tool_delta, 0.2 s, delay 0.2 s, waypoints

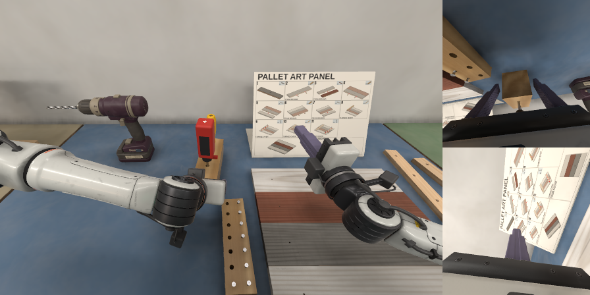R 220 280 407, -10 0 99, 0 100 0, 0. L -46 416 335, 8 70 71, -99 0 11, 94. Base. Head 0 40. Camera 456, 0 64 77, 100 0 0

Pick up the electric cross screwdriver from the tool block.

R501499499500500500500 L494497463501500500500 B500500500 E500500
